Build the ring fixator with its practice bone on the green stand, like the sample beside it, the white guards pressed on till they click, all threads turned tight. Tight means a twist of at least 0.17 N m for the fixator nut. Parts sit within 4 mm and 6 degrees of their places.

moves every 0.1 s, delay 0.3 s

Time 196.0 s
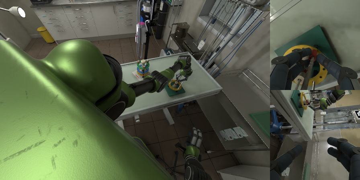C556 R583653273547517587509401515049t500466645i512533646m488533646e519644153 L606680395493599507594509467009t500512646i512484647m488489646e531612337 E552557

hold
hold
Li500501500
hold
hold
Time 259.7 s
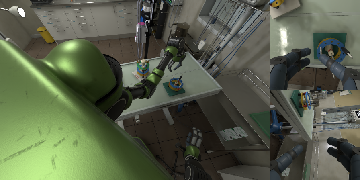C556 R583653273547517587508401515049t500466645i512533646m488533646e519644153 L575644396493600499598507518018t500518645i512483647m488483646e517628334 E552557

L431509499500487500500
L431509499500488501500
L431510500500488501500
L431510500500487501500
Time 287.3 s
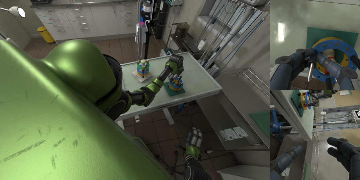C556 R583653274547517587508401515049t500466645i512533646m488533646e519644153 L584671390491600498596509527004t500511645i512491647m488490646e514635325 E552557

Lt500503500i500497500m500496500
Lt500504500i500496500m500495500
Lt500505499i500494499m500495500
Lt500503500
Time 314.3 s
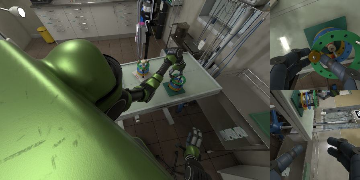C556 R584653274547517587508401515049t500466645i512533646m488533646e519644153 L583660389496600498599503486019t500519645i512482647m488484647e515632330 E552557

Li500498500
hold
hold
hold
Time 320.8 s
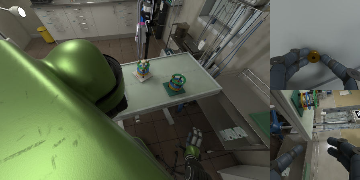C556 R584653274547517587508401515049t500466645i512533646m488533646e520644153 L422695400499600498538502593021t500520645i512481647m488481647e458650311 E552557

Lt500496499i500503499m500502499
Lt500493497i500505498m500504498
Lm500505498
L500499499t500493498i500506498m500506498
L500494499
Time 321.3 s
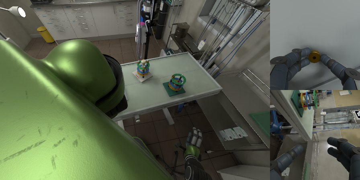C556 R584653274547517587508401515049t500466645i512533646m488533646e520644153 L422695400499600498538502593018t500518645i512484647m488484647e458650311 E552557

L500488499
L500482499
L500481499
L500485499
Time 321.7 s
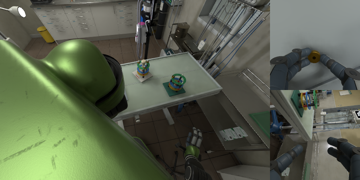C556 R584653274547517587508401515049t500466645i512533646m488533646e520644153 L422694400499600498538502593017t500518645i512484647m488484647e458650311 E552557

hold
hold
hold
hold
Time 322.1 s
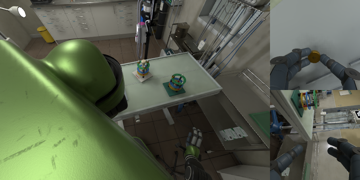C556 R584653274547517587508401515049t500466645i512533646m488533646e520644153 L422689400499600498538503593017t500518645i512484647m488484647e458650311 E552557

L511490498500504500500
L524481496500508500500
L540475494500513500500
L552475492500515500500
L559477491500517500500
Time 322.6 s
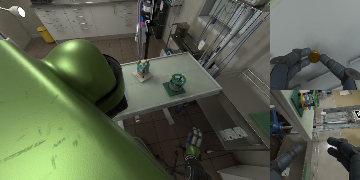C556 R584653274547517587508401515049t500466645i512533646m488533646e520644153 L425687399499600498541503591017t500518645i512484647m488484647e459650311 E552557

L562478490500518499500
L563480490500518499500
L563481490500518499500
L564482490499518500500
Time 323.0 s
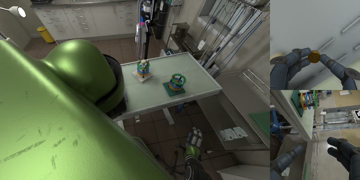C556 R584653274547517587508401515049t500466645i512533646m488533646e520644153 L444678397498600498558503581017t500518645i512484647m488484647e464652308 E552557

L564482490499518500500
L564483490500519499500
L564484490500519499500
L564484490500518499500
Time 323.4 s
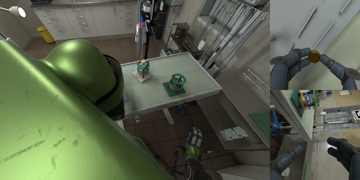C556 R584653274547517587508401515049t500466645i512533646m488533646e520644153 L463673394497600498573503568017t500518645i512484647m488484647e468653306 E552557

L563485491499518500500
L563485490499518499500
L564485490500518499500
L564485490500518499500
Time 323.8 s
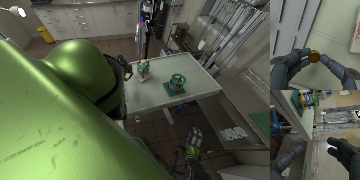C556 R584653274547517587508401515049t500466645i512533646m488533646e520644153 L489667390497600499588503548017t500518645i512484647m488484647e474653307 E552557

L564486490500518500500
L564486490500518500500
L564487490500518499500
L564487490500518499500
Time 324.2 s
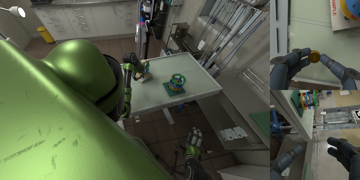C556 R584653274547517587508401515049t500466645i512533646m488533646e520644153 L511662387497600499596503527017t500518645i512484647m488484647e481651311 E552557

L564487490499518499500
L564487490500518500500
L564488490500518500500
L564488490500518500500
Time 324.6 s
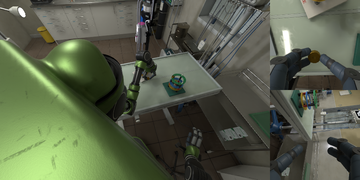C556 R584653274547517587508401515049t500466645i512533646m488533646e520644153 L534658383496600500600504505017t500518645i512484647m488484647e489648316 E552557

L564488490500518499500
L564489490500518499500
L564490490500518499500
L564491490500518499500
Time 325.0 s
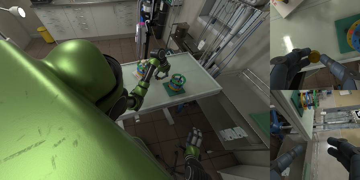C556 R584653274547517587508401515049t500466645i512533646m488533646e519644153 L557654380496600500598504483017t500518645i512484647m488484647e501643322 E552557

L564492490500518499500
L562494490500518500500
L559496490500516500500
L548500492500513499500
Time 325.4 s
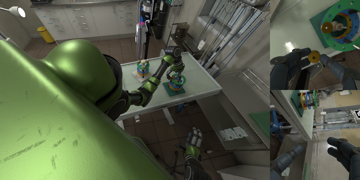C556 R584653274547517587508401515049t500466645i512533646m488533646e519644153 L580651376496600501592504462017t500518645i512484647m488484647e514635326 E552557

L534504494500510499500
L518504497500506499500
hold
L501500499
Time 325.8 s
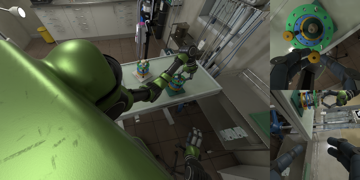C556 R583653274547517587509401515049t500466645i512533646m488533646e519644153 L596651374496600501585504448017t500518645i512484647m488484647e523627328 E552557

L499499499
hold
hold
hold
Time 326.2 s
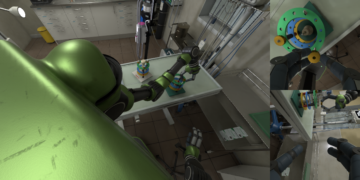C556 R583653273547517587508401515049t500466645i512533646m488533646e519644153 L600652373496600501583504444017t500518645i512484647m488484647e526625328 E552557

hold
L498499500
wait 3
L499504499502501499500
L499508499502501498500
L498512498502501498500
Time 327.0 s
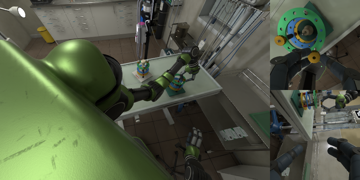C556 R583653273547517587508401515049t500466645i512533646m488533646e519644153 L599652373496600501583504445017t500518645i512484647m488484647e526625328 E552557

L498513499
L499515499
L500515500
L500512499
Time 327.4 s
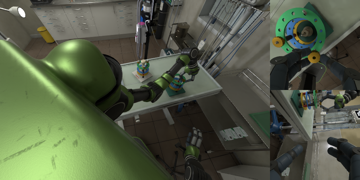C556 R583653273547517587509401515049t500466645i512533646m488533646e519644153 L599654373498600503583503444017t500518645i512484647m488484647e525627327 E552557

hold
L499501499
hold
Li500507498m500504499
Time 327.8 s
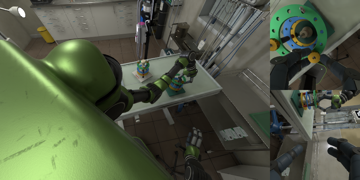C556 R583653273547517587509401515049t500466645i512533646m488533646e519644153 L599659373498600503583503444017t500518645i512484647m488484647e524628326 E552557

Lt500495498i500505498m500503499
Lt500498500i500502500m500501500
Lt500501500i500499500m500499500
Lt500502500i500498500m500498500
Lt500503500i500496500m500497500
Lt500504500i500495500m500495500
Lt500505500i500495500m500495500
Lt500503500
hold
